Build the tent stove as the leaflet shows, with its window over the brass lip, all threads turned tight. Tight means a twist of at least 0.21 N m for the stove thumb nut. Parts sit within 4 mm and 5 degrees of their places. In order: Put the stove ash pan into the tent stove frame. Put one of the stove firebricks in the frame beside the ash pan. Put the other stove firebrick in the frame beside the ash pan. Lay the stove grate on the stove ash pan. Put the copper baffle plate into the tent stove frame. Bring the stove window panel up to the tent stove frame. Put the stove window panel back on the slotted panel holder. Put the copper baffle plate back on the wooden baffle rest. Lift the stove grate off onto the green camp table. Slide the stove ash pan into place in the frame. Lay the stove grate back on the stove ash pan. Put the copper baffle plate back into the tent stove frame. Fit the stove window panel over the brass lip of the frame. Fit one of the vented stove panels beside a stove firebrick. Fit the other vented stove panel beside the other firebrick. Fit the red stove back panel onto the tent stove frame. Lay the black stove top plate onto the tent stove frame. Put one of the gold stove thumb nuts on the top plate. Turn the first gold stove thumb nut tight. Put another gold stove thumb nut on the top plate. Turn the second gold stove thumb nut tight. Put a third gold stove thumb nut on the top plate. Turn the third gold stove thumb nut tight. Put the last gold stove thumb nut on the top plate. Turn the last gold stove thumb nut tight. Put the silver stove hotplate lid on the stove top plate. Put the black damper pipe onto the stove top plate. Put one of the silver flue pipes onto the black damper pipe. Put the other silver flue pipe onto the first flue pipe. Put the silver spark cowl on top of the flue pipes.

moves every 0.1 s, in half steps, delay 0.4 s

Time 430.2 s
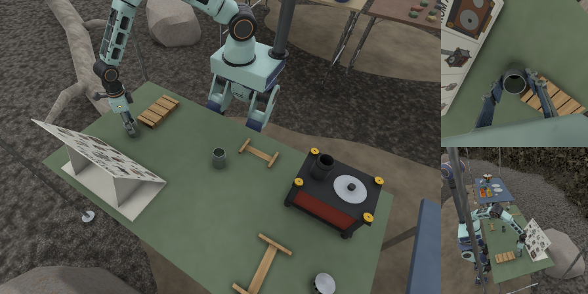C554 R399702429500600500468500595056e445568468

R535444484
R562442471500498500500
R591450459501494498500
R606458456501494498500
R611460452501494498500e556450479
R613460451501494498500
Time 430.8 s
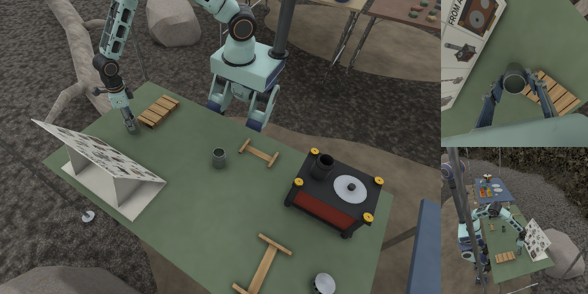C554 R402694427499600500468500595056e449562469

R613462453501494498500
R612462450499492497500
R611460452501492498500
R611462452501492498500
R613462451501492498500e553474489
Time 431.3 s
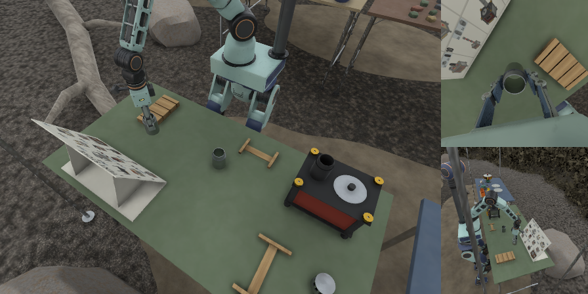C554 R430681415499600500463499593056e465547463

R611462452501492498500
R608460452499492497500
R612460450499490497500
R613460451500490500500
R609462451500492500500
